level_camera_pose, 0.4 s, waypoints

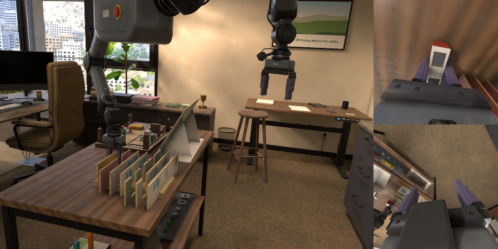R 331 142 1051, 0 100 0, 63 0 -78, 94. L -311 520 1269, 0 100 0, 99 0 -14, 34. Base. Camera 544, 1 25 97, 100 -5 0
R583535513500600500563500422094 L422630567500600500599500486034 B500500500

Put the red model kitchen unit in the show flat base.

L422624567500600500599500486000
